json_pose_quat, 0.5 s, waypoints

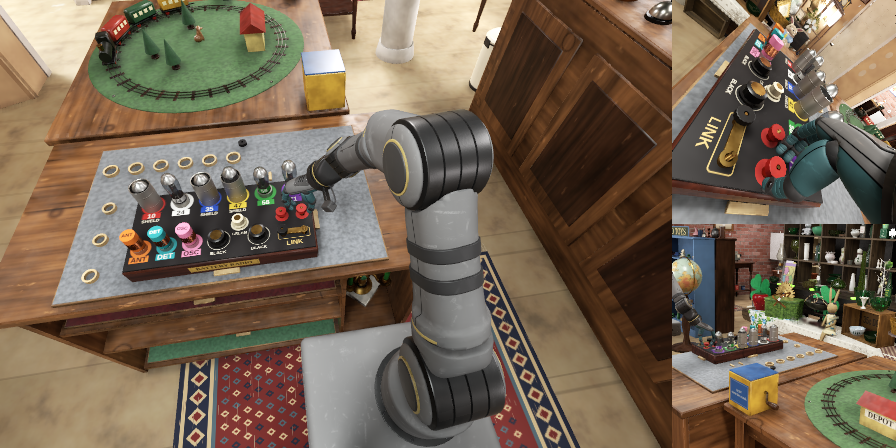R 492 162 87, 1 0 -100, 44 90 0, 32, tips 12 17 105, 18 62 105, 3 61 105. Base. Head -9 56. Camera 10 148 724, 55 -8 -83, -15 -99 0
{"arm": {"position": [0.492, 0.162, 0.087], "rotation": [0.004, 0.227, 0.974, 0.000], "gripper": 0.032, "thumb": [0.012, 0.017, 0.105], "index": [0.018, 0.062, 0.105], "middle": [0.003, 0.061, 0.105]}, "base": [0.000, 0.000, 0.000], "head": [-0.150, 0.980]}

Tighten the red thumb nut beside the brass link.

{"arm": {"position": [0.490, 0.158, 0.086], "rotation": [0.002, -0.339, 0.941, 0.000], "gripper": 0.020, "thumb": [0.012, 0.023, 0.105], "index": [0.018, 0.057, 0.105], "middle": [0.003, 0.055, 0.105]}}
